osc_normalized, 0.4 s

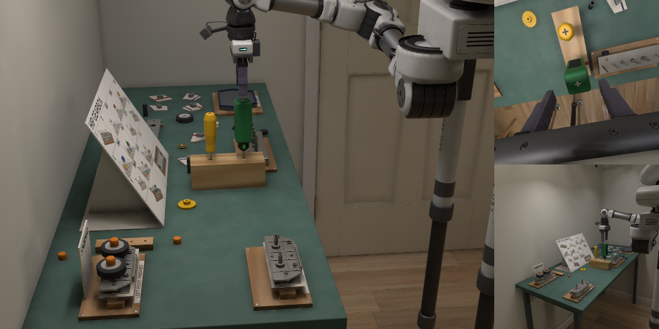R 606 -292 264, 0 0 -100, 1 -100 0, 65. Base. Camera 713 1332 781, -7 -91 -41, -100 8 -1

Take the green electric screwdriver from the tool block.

[-0.006, -0.005, -0.178, 0.000, 0.000, 0.000, -0.18, 0.000, 0.000, 0.000]
